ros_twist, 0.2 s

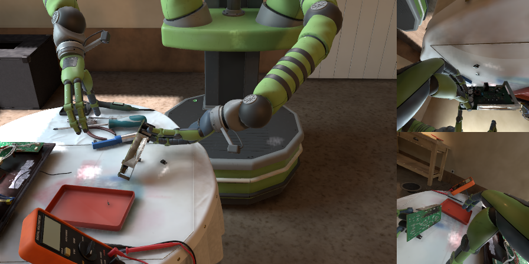R 763 -349 122, 24 22 -95, 97 4 25, 118, tips 15 -28 141, 23 110 144, 6 110 144. L 752 -202 78, 24 -96 12, 62 25 75, 27, tips 14 -20 147, 21 -59 145, 7 -65 142. Camera 1600 -34 604, -85 -6 -52, -6 100 -2

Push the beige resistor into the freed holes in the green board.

right_twist: {linear: {x: 0.000, y: 0.000, z: 0.000}, angular: {x: 0.00, y: 0.00, z: 0.00}}
right_gripper: {position: 0.118}
right_thumb: {thumb_x: 0.000, thumb_y: 0.000, thumb_z: 0.000}
right_index: {index_x: 0.000, index_y: 0.000, index_z: 0.000}
right_middle: {middle_x: 0.000, middle_y: 0.000, middle_z: 0.000}
left_twist: {linear: {x: 0.019, y: 0.000, z: 0.036}, angular: {x: -0.05, y: 0.48, z: 0.06}}
left_gripper: {position: 0.012}
left_thumb: {thumb_x: 0.000, thumb_y: 0.000, thumb_z: 0.000}
left_index: {index_x: 0.000, index_y: 0.000, index_z: 0.000}
left_middle: {middle_x: 0.000, middle_y: 0.000, middle_z: 0.000}
